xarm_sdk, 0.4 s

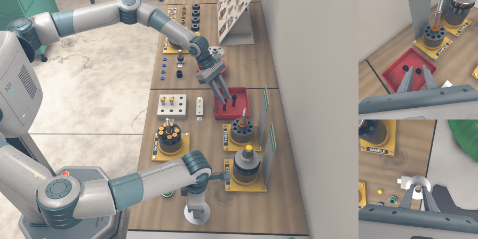R 753 -333 101, 0 0 -100, 0 -100 0, 29. L 865 194 76, 45 -36 -82, -62 -78 0, 30. Base. Camera 783 -798 1094, -8 65 -76, 100 5 -6
right.set_servo_cartesian([753.0, -333.2, 100.9, -180.0, 0.1, 0.0])
right.set_gripper_position(196)
left.set_servo_cartesian([864.9, 193.9, 75.9, 179.8, -34.8, -38.3])
left.set_gripper_position(199)
base.move(0.0, 0.0, 0.0)

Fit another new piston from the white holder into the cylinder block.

right.set_servo_cartesian([753.0, -333.2, 101.8, -179.9, 0.1, 0.0])
right.set_gripper_position(3)
left.set_servo_cartesian([836.6, 194.0, 121.4, 179.9, -35.0, -38.6])
base.move(0.0, 0.1, 0.0)
